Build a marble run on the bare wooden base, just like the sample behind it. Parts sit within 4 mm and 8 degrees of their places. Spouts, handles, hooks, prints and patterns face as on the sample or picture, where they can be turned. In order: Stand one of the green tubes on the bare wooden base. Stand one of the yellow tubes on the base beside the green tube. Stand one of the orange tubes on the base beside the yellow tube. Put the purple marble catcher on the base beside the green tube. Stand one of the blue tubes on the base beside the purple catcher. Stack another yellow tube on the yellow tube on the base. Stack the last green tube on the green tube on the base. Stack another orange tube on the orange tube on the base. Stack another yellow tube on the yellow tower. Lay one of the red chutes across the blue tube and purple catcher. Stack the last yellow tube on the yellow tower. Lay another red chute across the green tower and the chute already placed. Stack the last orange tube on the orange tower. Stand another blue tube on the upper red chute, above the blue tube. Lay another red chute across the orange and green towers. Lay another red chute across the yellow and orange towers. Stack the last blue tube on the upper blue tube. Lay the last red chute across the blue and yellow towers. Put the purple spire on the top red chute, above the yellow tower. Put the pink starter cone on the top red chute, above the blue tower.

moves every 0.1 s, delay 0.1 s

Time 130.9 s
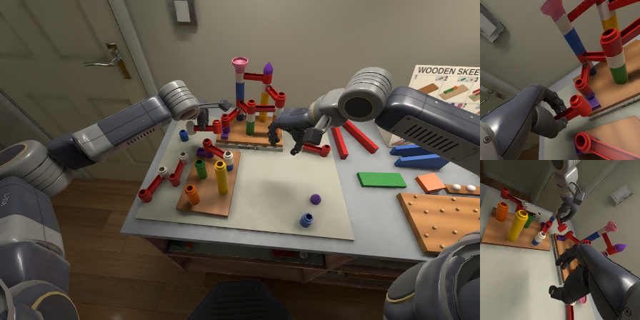C552 R535600345504600506425499566043t515518624i524576626m506575625r490541566l478540559e619558284 L470612373499599512510512401010t515464623i524441625m507438626r490457556l478458551e406573301

R534517533502500498500 L517486452499484500500t501491498i499505499m499509496e513494510
R529516538502500498500 L516487454499485500500t501492498m499508496e518494512
R523516542502500497500 L514490460499488500500t501493498i499504499e518496511
R517516545 L512494467499492500500t501494498m500506497e516499509
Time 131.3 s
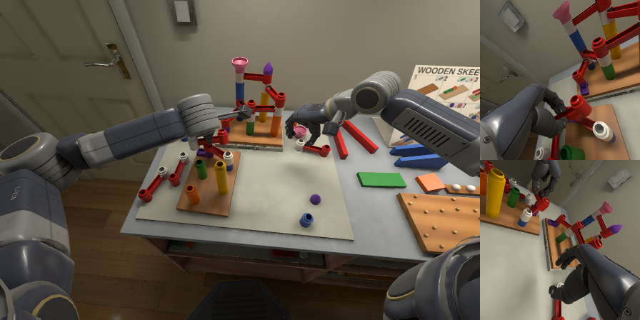C552 R548608362507599508425500566043t515518624i524576626m506575625r490541566l478540559e618563285 L477607354497599511531512406011t515465623i523441625m506438625r490457556l478458551e411572305

R512515547502500498500 L508498476499494500500t501495499i500502499m500505498
R508515548502500498500 L505502485499496500500t501496499
R506514549502500498500 L503503492
R504513549502500498500e471507531 L501502495t501494498i500503499m499507497
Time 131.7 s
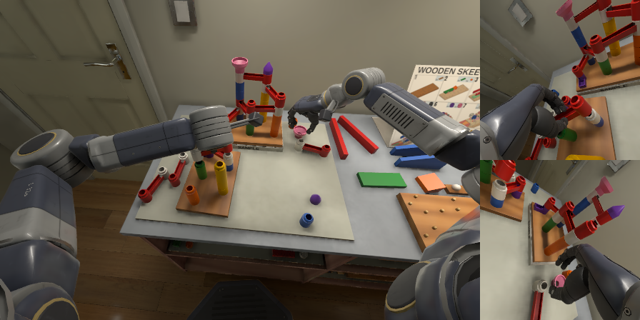C552 R553615383509599510425500566043t515518624i524576626m506575625r490541566l478540559e609568296 L480607347496599511537511408011t516466624i523441625m507438625r490457556l478458551e415572306

R504513547e469505529 L500500497499500500500
R504513545502500499500e465506529
R503512539502500499500e465506525 Lt501493498
R502511531502500499500e467504522 Lt501492498
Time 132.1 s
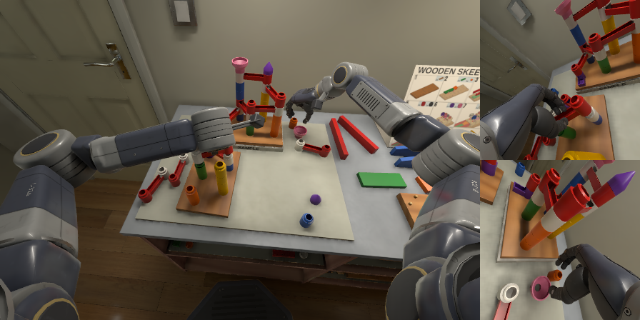C552 R556622403511599511425501566043t515518624i524576626m506575625r490541566l478540559e595570308 L480607346496599510537511408011t516466623i524441625m506439625r490457556l478458551e416572306

R501509520
R500507511
R499504504
R499502501501501499500 Lt501493498
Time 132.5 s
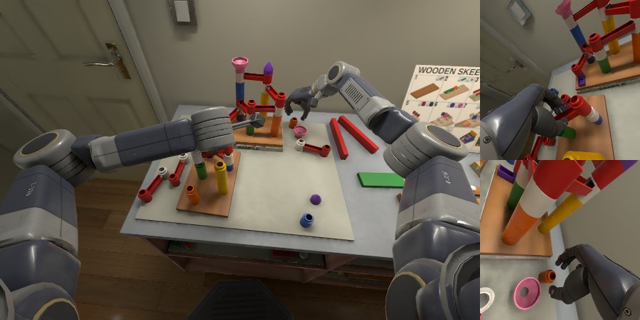C552 R556625409511599512425500566043t515518624i524576626m506575625r490541566l478540559e588571312 L480607346496599510537511408011t516466624i524441625m506439625r490457556l478458551e416572306

hold
hold
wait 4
R499498498
hold
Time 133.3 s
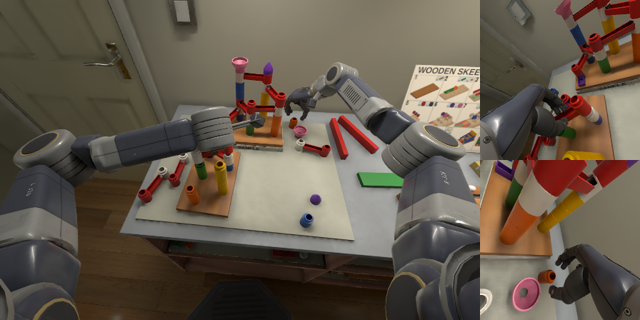C552 R556626410512599513425501566043t515518624i524576626m506575625r490541566l478540559e587571312 L480607346496599510537511408011t516466624i524441625m506439625r490457556l478458551e416572306

hold
R498502498 L500500498506500503500
R498506498501499500500 L501501497512500507500
R498510498 L501501496515501508500
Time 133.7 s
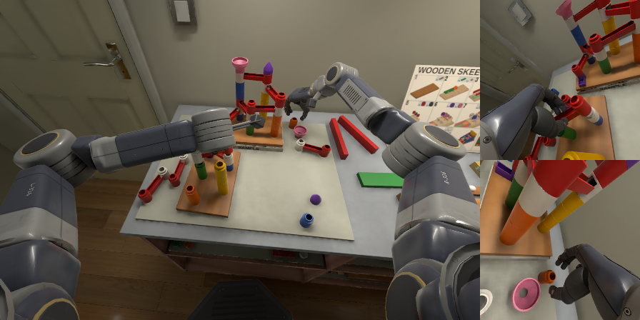C552 R555626409512598513425501566043t515518624i524576626m506575625r490541566l478540559e588572312 L480607346493599516536517408011t516466624i524441625m506439625r490457556l478458551e417572307

R500512498 L501501496514501507500
R499513498 L501505497509500504500e505498503
R499513499t500501500i500498500 L500510498e502500501
R499510499t500506499i500496499m500498499 L499510499e499504499
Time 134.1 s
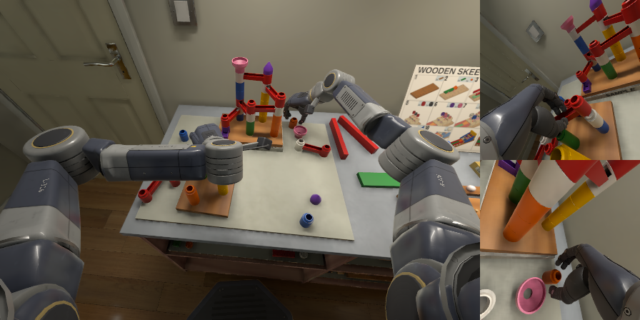C552 R555632409512598513425500566042t515518624i524575626m506575625r490541566l478540559e586575312 L480609346484594531533535412011t516466624i524441625m506439625r490457556l478458551e419571308

R500505499t500504500i500496500m500497500 L499508499
R500502498t500505499i499497499 L499507499
Rt501513498i499493499m500494499r500500497l500500498 L499507499499500500500
Rt500503500i500497500m500496500r500499500l500499500 L499508499
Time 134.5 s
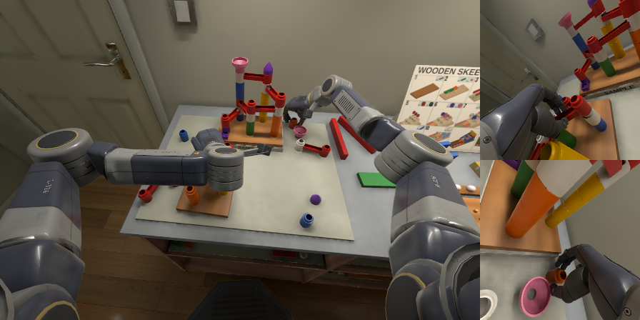C552 R555635410512598513425500566033t515523624i523571625m506573625r490541566l478540559e586576312 L480612346485594531534535412011t516466624i524441625m506439625r490457556l478458551e419573308

Rt501507499i500496500m500496499r500499500l501500500 L499508499
Rt501515496i499491498m500493498r500500498l501500498
Rt502521493i499489497m499491497r500500497 Lt501492498i499504499
Rt501515496i499492498m499493498r500500497 L499506499t501490497m500508497
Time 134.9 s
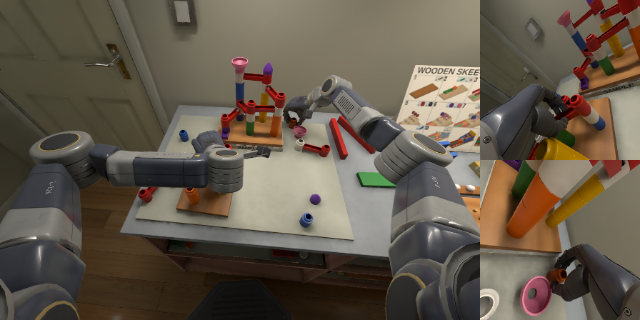C552 R555635410512598514425500566025t515529623i523567625m506569624r490540563l479539558e586576313 L480614347484594532534535413011t516465623i524441625m506438625r490457556l478458551e419574308

Rt501516495i499490497m500490497r500500497l500500498 Li499505499
Ri499490498l501500498
Rr500500497l501501498
Rm500491498r500501497l500501498
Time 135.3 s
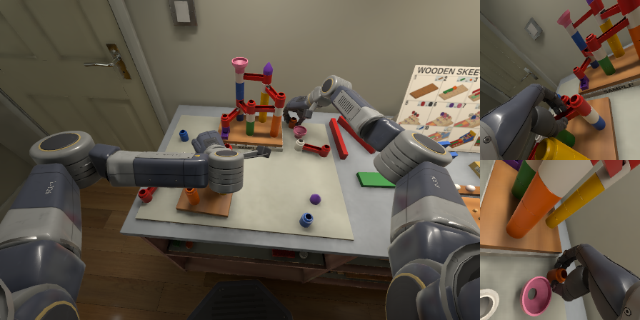C552 R555635410512598513425500566024t515529623i524566625m507569624r490540560l479539555e586576313 L480613347484594532534535413011t516465623i523441625m506438625r490457556l478458551e419574308

Rt501516496i498492498m499492498l500500498
Rt502515496l500500498 Lt501492498
Rt502513497i499493498r499501498l500501498
R499500500t502512497m500493498
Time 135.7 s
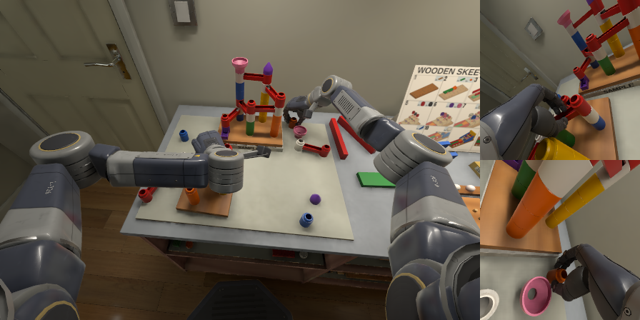C552 R555635410512598513425500566024t515528624i523566625m506569625r491541558l479540552e586576313 L480613347484594532534535413011t516465623i523441625m506438625r490457556l478458551e419574308

Rt501511497i499494498m500494498r499501499
Rm500495498r500502499l500501499 Lt501493498i499504499m500507498
Ri499495499
hold
R499498500t501515496i499493498m500493498 Lt500495499i500503499m500505499
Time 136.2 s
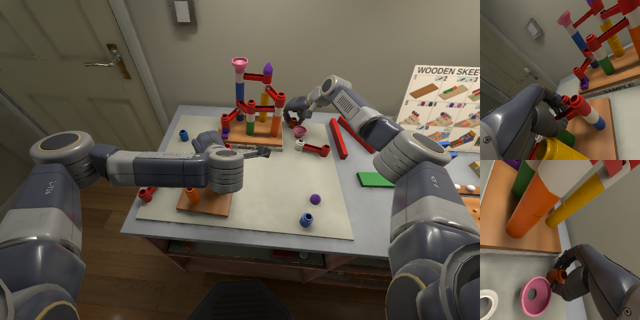C552 R555635410512598513425500566025t515528624i523566625m506568625r490543556l478542551e585576313 L480613347484594532534535413011t516465623i523441625m506438625r490457556l478458551e419574308

R499489500t502524491i498488496m500489496r500500501l500500501 L499503499499500500500t500498500i500501500m500502500
R499476499t503528489i498486495m500487495 L499501499500500500500t500501500i500499500m500499500
R500462499t503529489i498485496m500486495 L499500499t500502500i500498500m500498500
R500451499r500500499l501500500e505475501 L499499499t500503500i500496500m500496500
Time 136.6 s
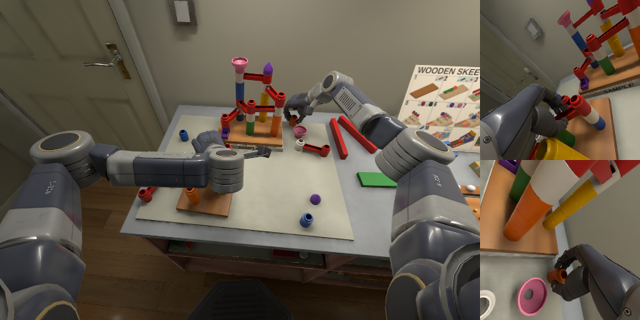C552 R555628410512598513425500566023t516529623i523566625m506568625r490543557l478542551e587572312 L480613346484593532534536413012t516466624i523441625m506438625r490457556l478458551e419574308

R499446498e503470503 L499498499t500504500i500495500m500495500
R498445497 L499495499t500505500i500493500r500501502l500501501
R498446497 L498487500t500515500i500487500m500489500r500504503l501503503
R497446496 L496480503500502500500t500517500m500492500r500501505l500501504e494486500
